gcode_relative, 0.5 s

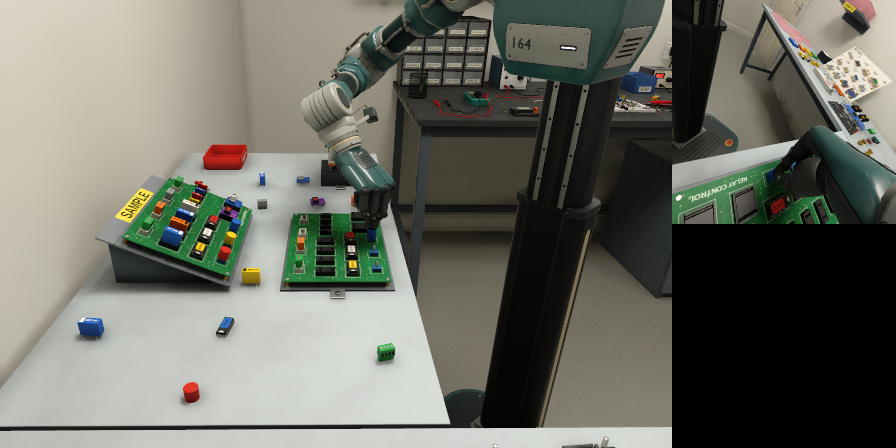R 275 -168 56, 0 0 -100, -9 100 0, 0, tips 14 40 125, 18 50 125, 7 43 70, -10 41 62, -22 40 57. Base. Camera 876 419 456, -59 -68 -44, -76 65 1

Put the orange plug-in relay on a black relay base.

G91 G1 X-30.9 Y-45.3 Z13.8 A0.1 B0.2 C-9.3 S13.2
M100 (thumb) -0.2 -21.8 2.9
M100 (index) -4.3 25.3 3.6
M100 (middle) 0.0 0.0 4.1
M100 (ring) 0.0 -0.1 2.2
M100 (little) -0.3 -0.1 2.5
